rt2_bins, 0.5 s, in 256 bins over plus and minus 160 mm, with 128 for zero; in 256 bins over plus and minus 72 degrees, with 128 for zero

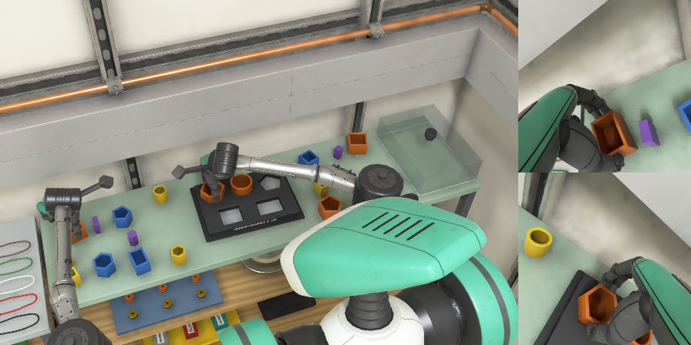R 668 102 862, -1 0 -100, 100 -6 -1, 48, tips 16 14 124, 24 77 125, 6 77 125, -10 43 56, -22 42 51. L 686 450 857, 0 0 -100, -97 -25 0, 58, tips 15 -9 125, 24 -82 126, 6 -81 126, -10 -40 66, -22 -39 59. Base. Camera -303 346 1975, 64 -24 -73, -36 -93 0

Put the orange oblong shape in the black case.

0 128 128 128 128 128 128 167 128 125 129 128 130 128 128 130 129 128 128 128 128 128 128 128 128 128 128 128 128 149 130 102 122 127 140 126 128 141 125 128 128 126 129 128 126 128 128 128
